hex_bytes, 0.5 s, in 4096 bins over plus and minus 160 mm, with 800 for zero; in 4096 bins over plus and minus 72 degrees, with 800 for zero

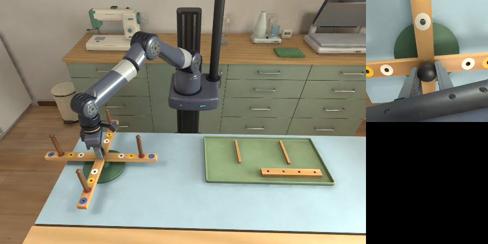R -328 677 628, -1 100 -1, 18 -1 -98, 32. Base. Camera 766, 0 64 77, 100 1 0

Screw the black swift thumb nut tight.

8008008007FD7FCD03FC9800800800
